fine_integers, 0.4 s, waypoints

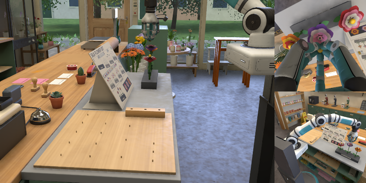R 504 -542 275, 0 0 -100, 99 17 0, 9, tips 0 -13 146, 12 -4 146, 7 10 146, -7 10 146, -12 -4 146. Base. Camera 596 1303 484, -1 -96 -29, -100 1 1
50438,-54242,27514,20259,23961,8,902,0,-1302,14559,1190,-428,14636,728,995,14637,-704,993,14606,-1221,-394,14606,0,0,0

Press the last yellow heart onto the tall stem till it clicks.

50040,-54039,27114,20197,24100,33,0,0,-210,13893,-583,165,13460,-106,-416,13702,272,-237,13695,560,16,13439,18,-54,3
